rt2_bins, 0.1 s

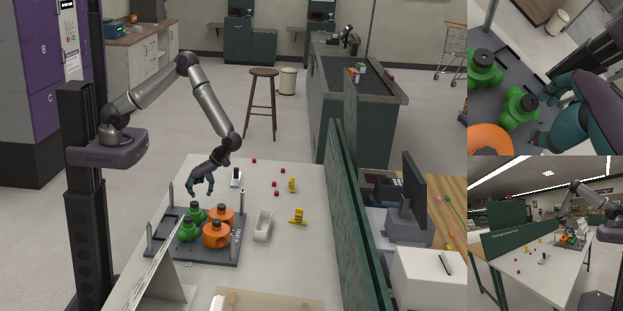R 429 -114 140, 0 0 -100, -97 -23 0, 43, tips 14 18 124, 24 76 125, 6 76 125, -10 40 62, -21 39 56. Base. Camera 724 -1582 964, -11 91 -40, 99 13 4

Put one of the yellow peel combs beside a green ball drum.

0 141 142 129 128 128 128 145 128 128 128 128 128 128 128 128 128 128 128 128 128 128 128 128 128 128
